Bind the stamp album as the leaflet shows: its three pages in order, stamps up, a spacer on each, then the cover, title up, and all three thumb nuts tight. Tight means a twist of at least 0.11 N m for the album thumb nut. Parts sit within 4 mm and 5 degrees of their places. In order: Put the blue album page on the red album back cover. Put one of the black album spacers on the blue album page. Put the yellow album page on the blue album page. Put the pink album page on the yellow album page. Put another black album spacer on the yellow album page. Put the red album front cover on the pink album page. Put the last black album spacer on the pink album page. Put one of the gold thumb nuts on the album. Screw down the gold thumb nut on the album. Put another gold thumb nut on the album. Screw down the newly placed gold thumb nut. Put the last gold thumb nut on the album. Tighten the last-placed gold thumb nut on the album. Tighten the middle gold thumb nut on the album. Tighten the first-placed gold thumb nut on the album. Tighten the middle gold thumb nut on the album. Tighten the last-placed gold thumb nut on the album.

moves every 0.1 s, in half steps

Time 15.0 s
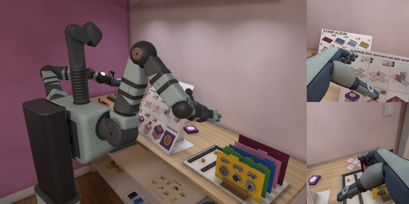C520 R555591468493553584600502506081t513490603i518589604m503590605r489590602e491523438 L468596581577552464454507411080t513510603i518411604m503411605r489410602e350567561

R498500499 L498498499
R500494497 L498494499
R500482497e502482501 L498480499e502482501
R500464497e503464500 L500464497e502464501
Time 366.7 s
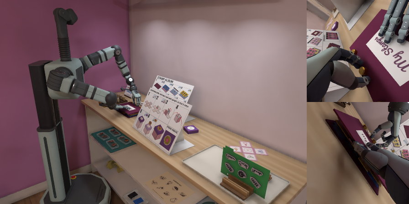C520 R434669651513598515565480574042t558574573i529624577m505632582r481624578e435604559 L464658681499600500429499570029t512482604i520440605m506440605r492466556e426550687

L500498497500402497500
L499498498500406497500
L499498498500412500500
L500498497500418500500
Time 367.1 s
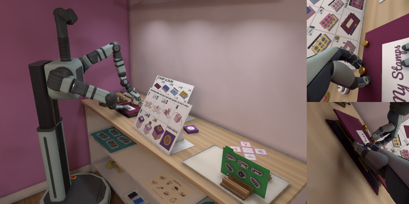C520 R434669651513598515565480574041t558574573i529623577m505632582r481624579e435604559 L464658681499600500401499510029t512481604i520440605m505440605r492466556e425543684

L500498497502420499500e523486437
Rm501490512 L499500498502422499500
L500498497500424500500
L499498498500422500500
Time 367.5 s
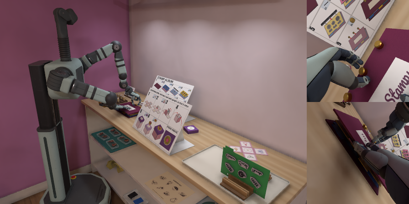C520 R434669651513598515565480574041t558574573i529623577m505632582r481624579e435604559 L464658681499600500410499456029t512481604i520440605m505440605r492466556e430541671

L500500500502418499500
L502500499502416499500
L500500500501410502500
L500498500501406502500
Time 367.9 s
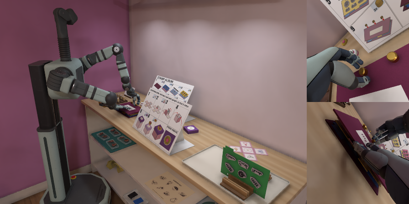C520 R434669651513598515565480574041t558574573i529623578m505632582r481624579e435604559 L465658681499600500453500412029t512481604i520440605m505440605r492466556e434544659

Rm500490511 L500500500500402500500
L498500501500400500500
Rm500490510 L498500501500402500500
L499498498500408500500
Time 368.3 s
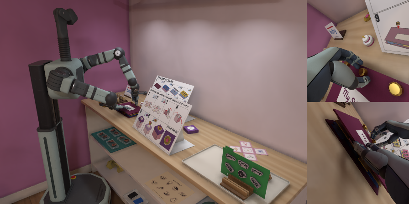C520 R434669651513598515565480574041t558574573i528623578m505632582r481624579e435604559 L465658682500600500521500402029t512481604i520440605m505440605r492466556e437551656

Rm500489511 L497498500500420500500
L497498500500434500500
L497500500500460500500
Rm500490511
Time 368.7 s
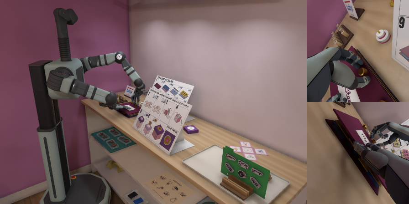C520 R434669651513598515565480574041t558574573i528623578m505632582r481624579e435604559 L465658682500600500557500418029t512481604i520440605m505440605r492466556e438558657

hold
hold
Rm500490512 L499498498t501491501i498504501m498504501
Lt500492501
Ri501500501 Lt501491500i499504500m498505500
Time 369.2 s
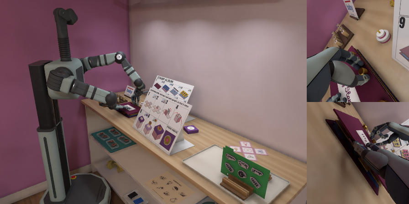C520 R434669651513598515565480574041t558574573i528623577m505632582r481624579e435604559 L465658682500600500557500418021t513476605i518442606m504443606r492466556e438558657

Lt501491500i500505500m500506500
Ri500500501 Lt501488498i500505499m500506499
Rm500489512 Lt501486497i500505500
Lt501483495m500504499
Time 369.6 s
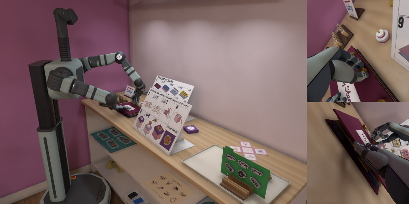C520 R434669651513598515565480574041t558574573i529623578m505632582r481624579e435604559 L465658681500600500557500418011t514471606i518447606m503447606r492466556e438558657

Lt500483495i499506499m500506498
Lt499484495i499508498m500508497
Lt498485495
Rm500489511 Lt497487495m501508496
Lt497488496m502508496
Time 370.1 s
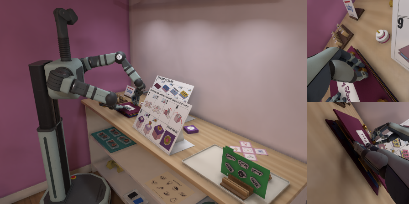C520 R434669651513598515565480574041t558574573i529623578m505632582r481624579e435604559 L465658681500600500557500418010t513471606i518448606m503448606r492466556e438558657

L494500499500504500500
Ri500500499 L494498499500528500500
Ri500500499m500490511 L496498498501556502500
Ri500500499 L496500498501578502500
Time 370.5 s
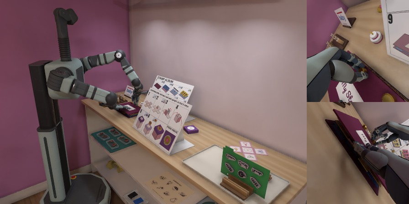C520 R434669651513598515565480574041t558574573i529622579m505632582r481624579e435604559 L465658681500600500534501406010t512472606i518449606m504449605r492466556e438555656

Ri500501498 L495500496500592500500
Ri500501497 L493500498500598500500
Ri500501497 L493500498501600502500
Ri500501496 L493500498501596502500
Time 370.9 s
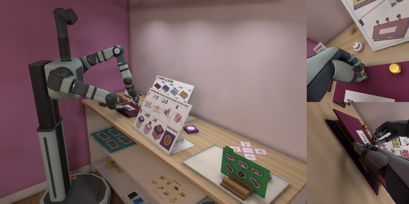C520 R434669651513598515565480574041t558574573i529622579m505632582r481624579e435604559 L465658681499600501465500406010t512472606i518449606m505448605r492466556e435547656

Ri501502496 L493500498500592500500
Ri501502495 L492500499500586500500
Ri501502494m500490512 L493500500500578500500
Ri500503494 L493500500500572500500e483486550
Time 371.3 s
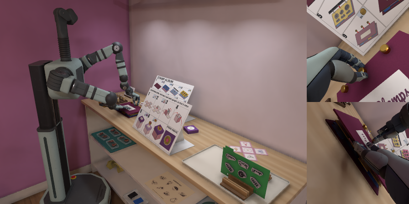C520 R434669651513598515564480574042t558574573i529624575m505632582r481624578e435604559 L464658680500600500419500442010t512471606i518449606m505448606r492466556e432542664

Ri500499500 L493500500500568500500
Ri499498504 L493500500501568502500
L494500502500566500500
Rm500490511 L494500502500568500500
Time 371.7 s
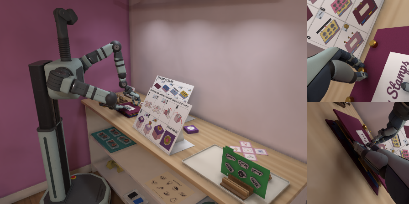C520 R434669651513598515565480574041t558574573i529623577m505632582r481624579e435604559 L464658681500600500401500485010t511471606i518449606m505447606r492466556e428541675

L494500502500570500500
L497500502500574500500
L497500502500578500500
Rm500490511 L497500502500586500500
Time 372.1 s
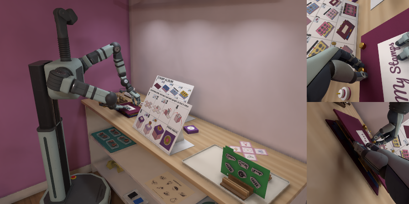C520 R434669651513598515565480574041t558574573i529623578m505632582r481624579e435604559 L464658681500600500408499539010t511471606i518449606m504448606r492466556e426544684

L498500504500590500500
L498498504500592500500
L498500504500592500500
L498500504500584500500
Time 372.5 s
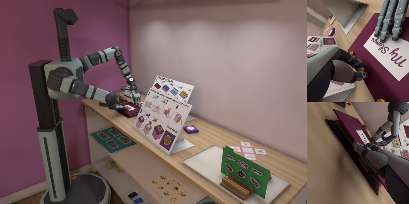C520 R434669651513598515565480574041t558574573i529623578m505632582r481624579e435604559 L464658681500600500450500587010t513471606i518448606m504448606r492466556e427551687

L498498504500572500500
L498498501500544500500t496494498m499502500
Lt496493497
hold
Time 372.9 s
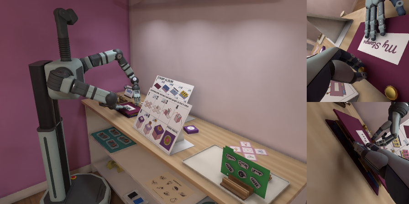C520 R434669651513598515564480574041t558574573i529623578m505632582r481624579e435604559 L464658682500600500474500597010t511471605i518447606m503448606r492466556e429557687

Lt496492497
L497500500500504500500t497490496
L497498500500526500500t498488496
L499498498500550500500
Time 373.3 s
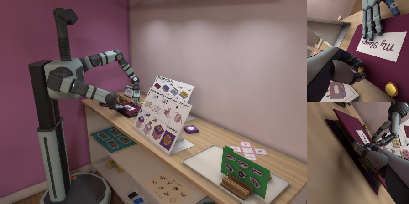C520 R434669651513598515565480574041t558574573i529623578m505632582r481624579e435604559 L464658682500600500481500598010t509470605i518447606m503447606r492466556e429558687

L499498498500568500500
L500498497502580499500
L500498497502588499500
L500496497500592500500t498495499
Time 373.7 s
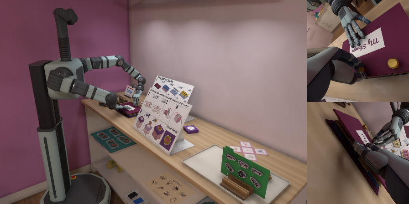C520 R434669651513598515565480574041t558574573i529623578m505632582r481624579e435604559 L464658682500600500543500590010t511470605i518447606m503447606r492466556e431569686

L499496498500588500500t498492498
L499496498502582499500t497488497m500503499
L498498497503574500500t499486496
L499498496501562502500
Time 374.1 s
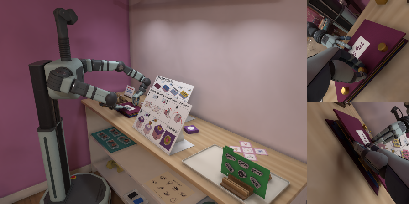C520 R434669651513598515564480574041t558574573i529623578m505632582r481624579e435604559 L465658682500600501585500552009t509470605i518448606m502447606r492466556e432579683

L498496497500538500500t499488496
L495496496500514500500
Rm500489511
hold
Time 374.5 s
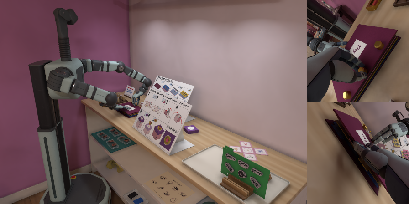C520 R434669651513598515564480574041t558574573i529623578m505632582r481624579e435604559 L465658682500600500591500542010t511470605i518447606m502448606r492466556e433580681

Lt498497499i500506499
Lt499499500i500502500m500501500
Rm500490511 L496498498500498500500t499500500i500499500m500499500
L496498498t500499500
L496498498500496500500t500500499i500499500m500499500
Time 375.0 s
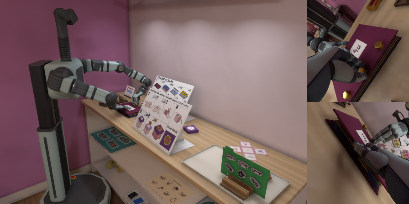C520 R434669651513598515564480574041t558574573i529623578m505632582r481624579e435604559 L465658682500600500590500543013t510472606i518446607m502447607r492466556e433580682

L496498495500474500500i499499500m500499500
Ri501500501 L496498495500446500500t500502499i499497499m499497499
L496498498500424500500t500507499i500495499m500494499e488468527
L496498498500412500500t501511499i502492499m502492499
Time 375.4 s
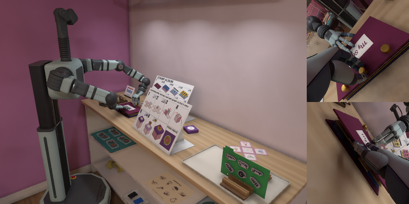C520 R434669651513598515565480574041t558574573i529623578m505632581r481624579e435604559 L464658682499600500571500570018t511475605i517444606m501443606r492466556e432577685

Rm500490512 L495498496500404500500t502509499i502494499
L496498495500398500500t502504500i502498500m503497500e492432509
L499498496502396499500t501500500i501501500m502500500
Ri499500500 L499500498500396497500m501502500
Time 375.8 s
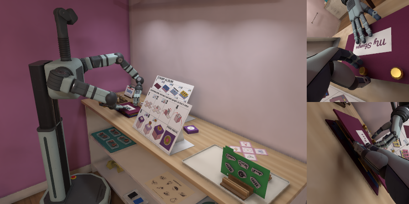C520 R434669651513598515565480574041t558574573i529622579m505632582r481624579e435603559 L464658682499600500506500600031t512482604i520439606m505438605r492466556e430562687

L499500498500396497500
L498500497500396500500
Ri500500499m500490511 L499498496500396500500
L500498497500398497500
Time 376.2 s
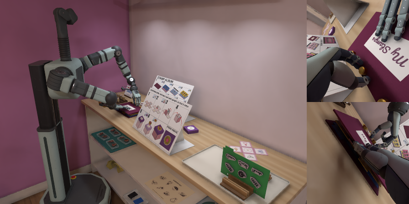C520 R434669651513598515565480574041t558574573i528622579m504632582r481624579e435604559 L464658681499600500435499576029t513482604i520440605m505440605r492466556e427550687

Ri500501498 L500498497500404497500
L500498497500408500500
Ri500501497 L500498497500412500500
Ri500501497 L500498497502416499500
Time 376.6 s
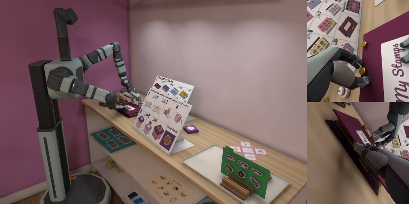C520 R434669651513598515565480574041t558574573i529622579m504632582r481624579e435603559 L464658681499600500402499518029t513482604i520440605m505440605r492466556e426543684

Ri500501497 L499498498502420499500
Ri501501496m501490510 L499500498500424500500e525492431
Ri501502495 L500500497500424500500
Ri501502495 L500498497502422499500
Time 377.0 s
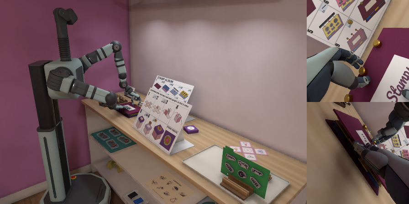C520 R434669651513598515564480574041t558574573i529623578m505632582r481624579e435604559 L464659681499600500405499469029t513482604i520440605m505440605r492466556e430541671

Ri500502494 L502498499502418499500
Ri500501498 L500498500500416500500
Ri499499501 L498500501501410502500
Ri500499503m500490511 L500500500501406502500
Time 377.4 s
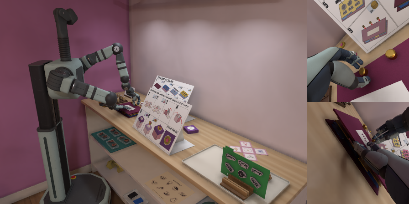C520 R434669651513598515565480574042t558574573i529624575m505632581r481624579e435604559 L465658681500600500445499416029t513482604i520440605m505440605r492466556e434544659

L499500498502402499500
Ri500499502 L500498500502400499500
Rm500490512 L500498500500402500500
Rr499500500 L497498500500408500500
